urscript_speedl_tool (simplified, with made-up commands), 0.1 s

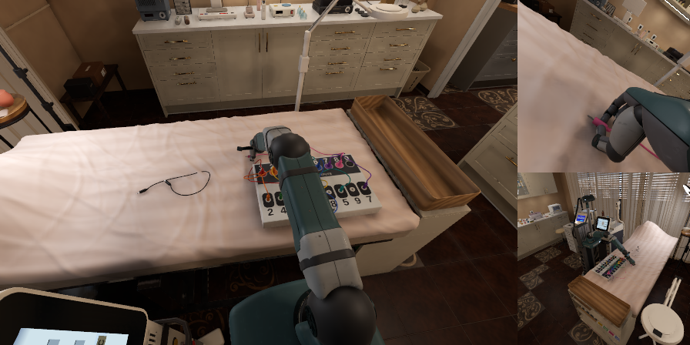R -35 799 796, -17 98 0, 2 0 100, 0, tips 18 34 107, 19 54 109, 7 45 63. Base. Head -12 49. Camera 798, 0 75 66, 100 0 0

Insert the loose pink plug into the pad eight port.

speedl(in_tool([-0.007, -0.026, -0.117, 0.00, -0.11, -0.18]), a=5)
rq_move(254)
set_thumb([0.000, 0.014, -0.012])
set_index([0.005, -0.015, -0.015])
set_middle([0.000, 0.000, 0.000])
set_base([0.000, 0.000, 0.00])
set_head([0.00, 0.00])
